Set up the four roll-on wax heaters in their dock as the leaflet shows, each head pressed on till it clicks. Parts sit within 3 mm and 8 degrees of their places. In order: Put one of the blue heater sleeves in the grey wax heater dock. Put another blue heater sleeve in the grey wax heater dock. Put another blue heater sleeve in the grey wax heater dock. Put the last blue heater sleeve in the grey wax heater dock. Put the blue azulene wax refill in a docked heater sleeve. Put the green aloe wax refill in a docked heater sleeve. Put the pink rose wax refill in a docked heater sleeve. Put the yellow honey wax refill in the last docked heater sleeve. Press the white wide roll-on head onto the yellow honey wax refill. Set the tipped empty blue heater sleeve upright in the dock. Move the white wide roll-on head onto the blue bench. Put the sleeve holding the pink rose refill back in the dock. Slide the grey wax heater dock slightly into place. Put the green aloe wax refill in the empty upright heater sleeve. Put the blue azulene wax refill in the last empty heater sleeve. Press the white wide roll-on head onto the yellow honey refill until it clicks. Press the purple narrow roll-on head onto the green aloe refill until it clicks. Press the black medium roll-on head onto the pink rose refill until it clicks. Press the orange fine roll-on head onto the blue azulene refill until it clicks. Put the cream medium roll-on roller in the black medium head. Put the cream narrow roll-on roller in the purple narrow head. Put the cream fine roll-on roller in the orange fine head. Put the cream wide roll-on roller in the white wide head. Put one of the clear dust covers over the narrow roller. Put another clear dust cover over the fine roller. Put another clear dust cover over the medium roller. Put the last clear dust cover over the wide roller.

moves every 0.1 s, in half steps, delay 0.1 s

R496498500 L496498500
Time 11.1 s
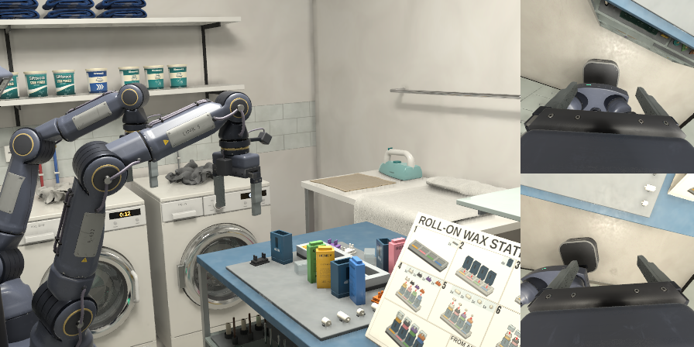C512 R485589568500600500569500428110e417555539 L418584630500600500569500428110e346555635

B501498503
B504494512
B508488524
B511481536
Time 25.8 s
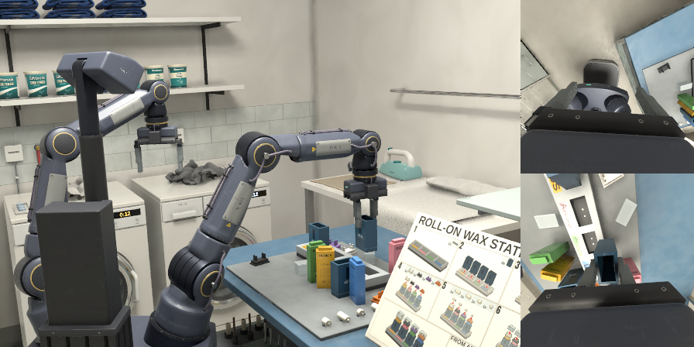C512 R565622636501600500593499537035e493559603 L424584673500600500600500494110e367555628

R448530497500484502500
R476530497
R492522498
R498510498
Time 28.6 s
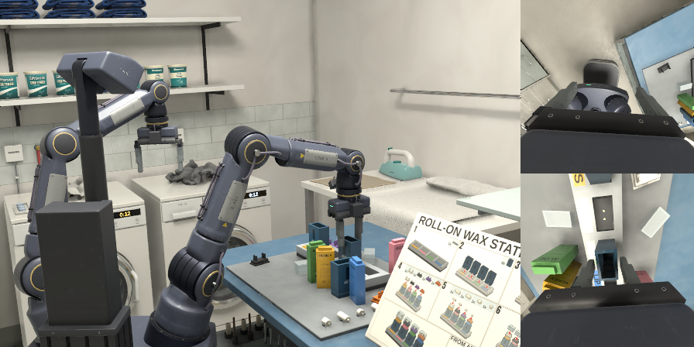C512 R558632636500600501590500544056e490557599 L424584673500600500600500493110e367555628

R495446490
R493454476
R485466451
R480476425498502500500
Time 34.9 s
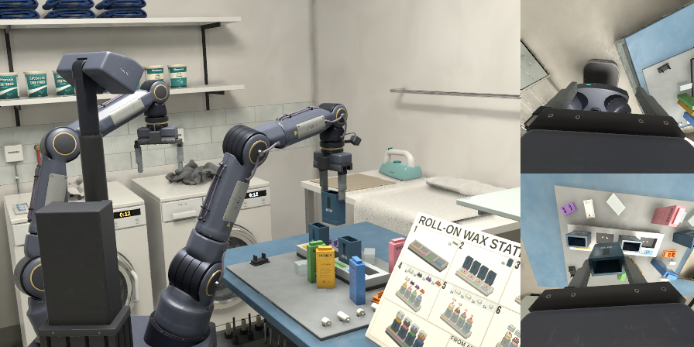C512 R549608653500600500554500416059e490557602 L424584673500600500600500493110e367555628

R498576506500518500500
R498568500500508500500
R498546496
R498526496
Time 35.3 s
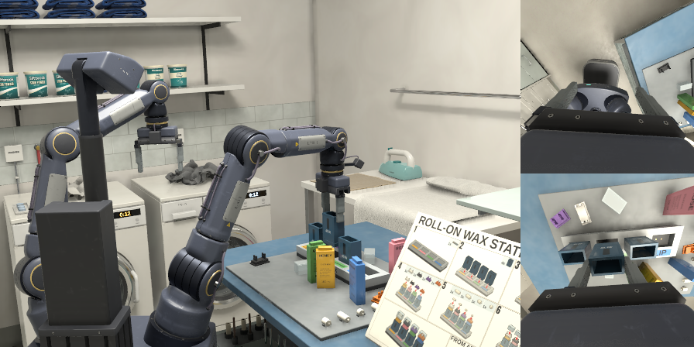C512 R549624654500600500544500410059e490558602 L424584673500600500600500493110e367555628

R498510498
hold
hold
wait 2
R498504498
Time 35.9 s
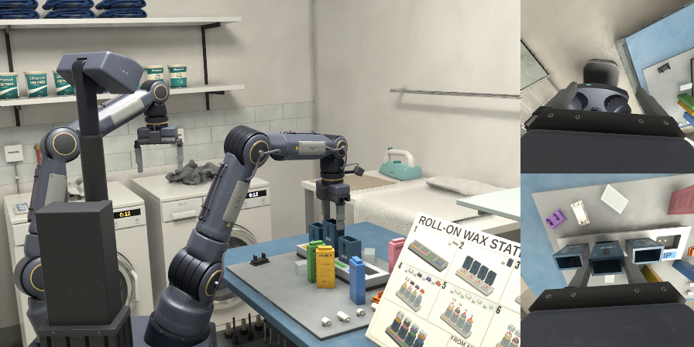C512 R549627654500600500544500410059e491558602 L424584673500600500600500493110e367555628

R498514498
R498524498
R498526498
R496524498
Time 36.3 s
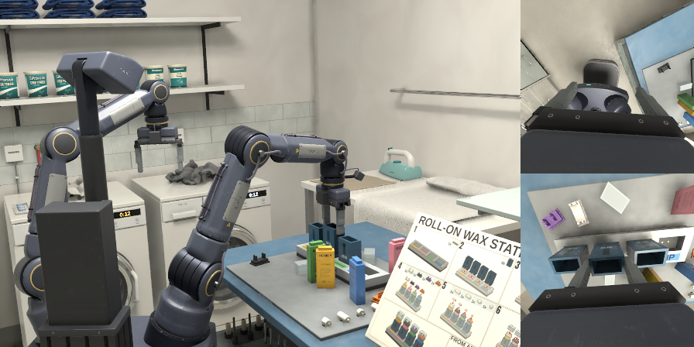C512 R549632654500600500544500410059e491558603 L424584673500600500600500493110e367555628

R498516498
R498508498
hold
hold
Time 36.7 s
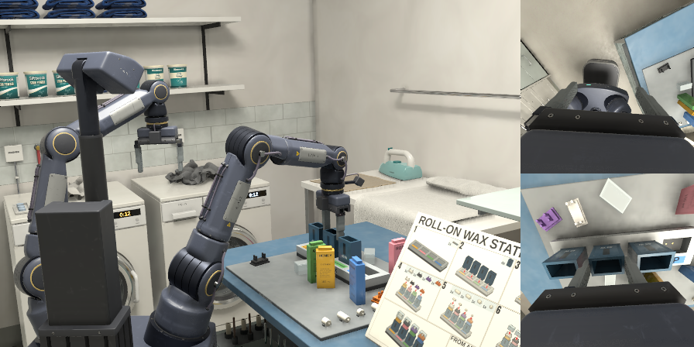C512 R549634654500600500544500410059e491558603 L424584673500600500600500493110e367555628

R498498498500498500510
R498498498500498500507
R498498498500500500500
hold
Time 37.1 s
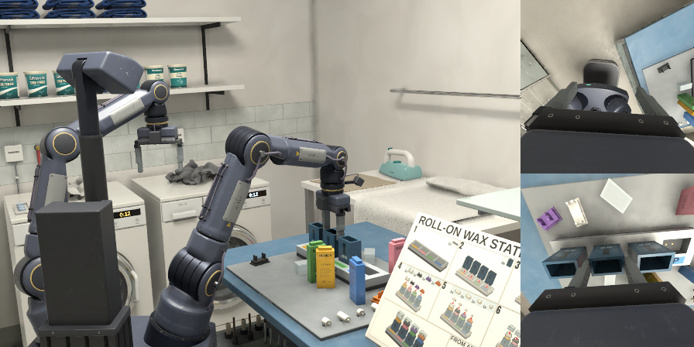C512 R549634654500600500545500410067e491558603 L424584673500600500600500493110e367555628

hold
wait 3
R498486498
R498472498500500500482
R498452498
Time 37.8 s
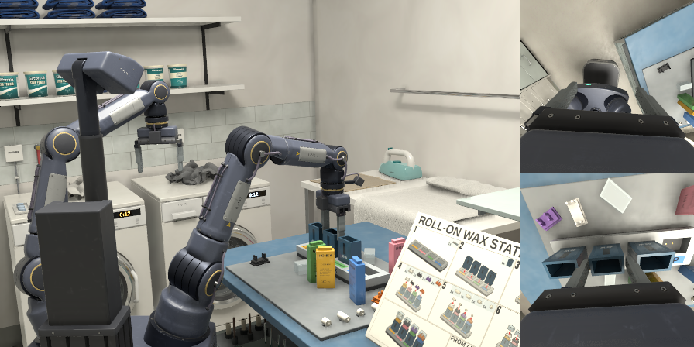C512 R549633654500600500544500410066e491558603 L424584673500600500600500493110e367555628

R500438494500502500500
R509438479500508498500
R520446463500516498500
R531460448500526496500
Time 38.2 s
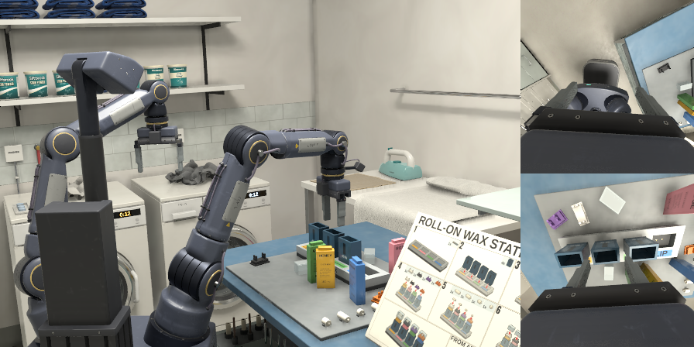C512 R551621651501600500541500409050e490557601 L424584673500600500600500493110e367555628

R534474440498534494500
R538482436498538494500
R538486436500538494500
R538490436500538494500
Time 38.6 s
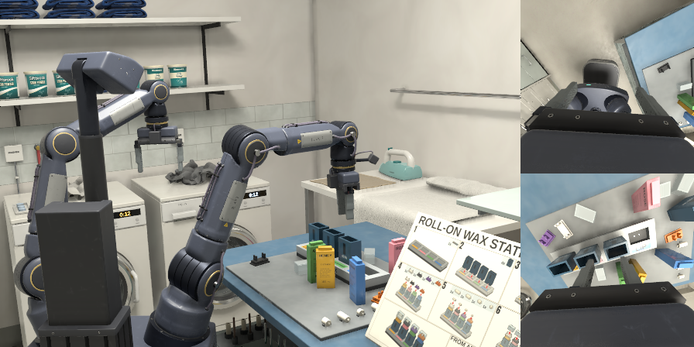C512 R559615639504600498516498401048e489557599 L424584673500600500600500493110e367555628

R538494434500538494500
R538498436500538494500
R538500436498538494500
R540502434498538494500
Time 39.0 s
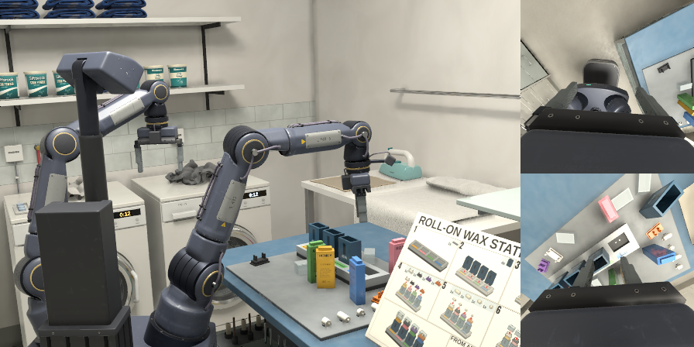C512 R568615625508600496487497401048e491557599 L424584673500600500600500493110e367555628

R538504436500536494500
R538506434500538494500
R538508434498538494500
R536512436498536494500
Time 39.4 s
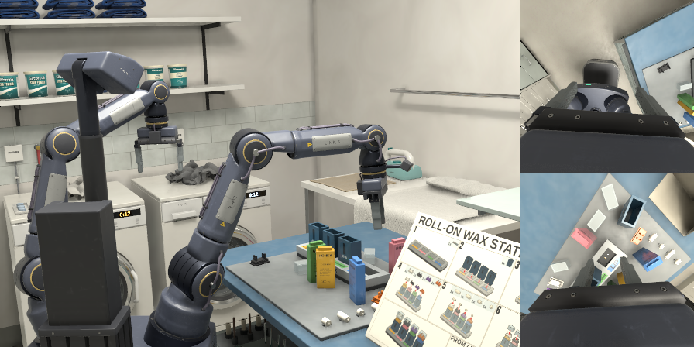C512 R577616611510599493459498409048e495559601 L424584673500600500600500493110e367555628

R536518438500536494500
R534524438500538494500
R534528440500538494500
R527538452500528494500
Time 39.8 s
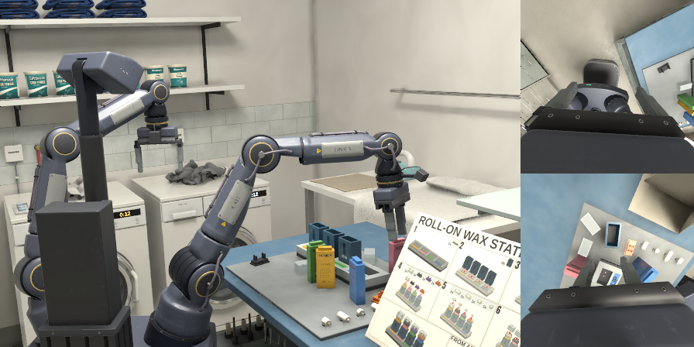C512 R585621598511599489435499424048e501564603 L424584673500600500600500493110e367555628

R522546461498518496500
R509538479498508498500
R502528492
hold
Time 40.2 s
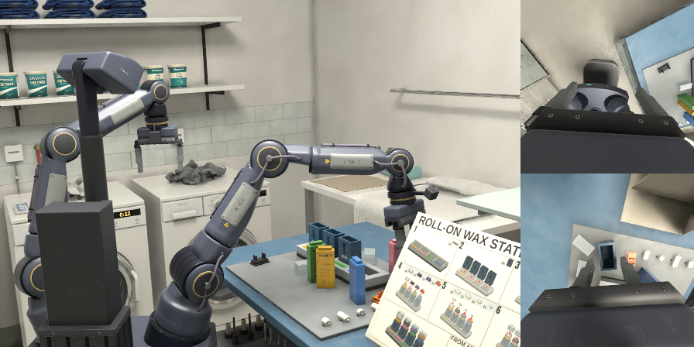C512 R589629591512598487427500432048e504566604 L424584673500600500600500493110e367555628

R496502500
hold
R498498498
hold
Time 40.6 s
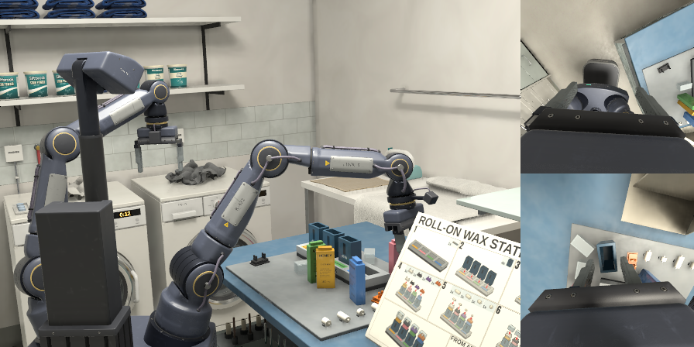C512 R589631591512598487427500432048e504566604 L424584673500600500600500493110e367555628

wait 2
R498506498
R498516496
R498528496502498500500
R498532496502496500500
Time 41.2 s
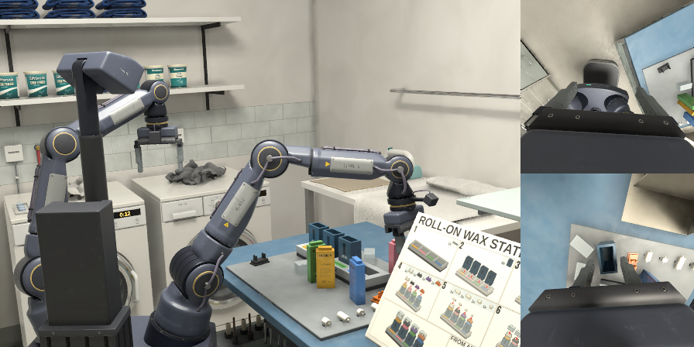C512 R589633591512598487427500432048e504566604 L424584673500600500600500493110e367555628

R498526498
R498518498500498500484
R498508498
R498502498
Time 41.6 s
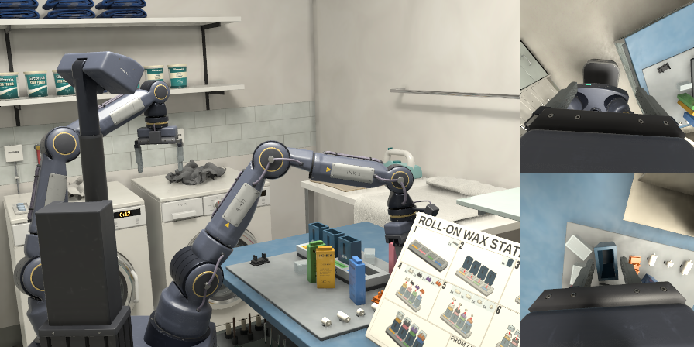C512 R589639591512599488428500430048e505567605 L424584673500600500600500493110e367555628

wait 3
R498498498500500500495
hold
hold
R496488498
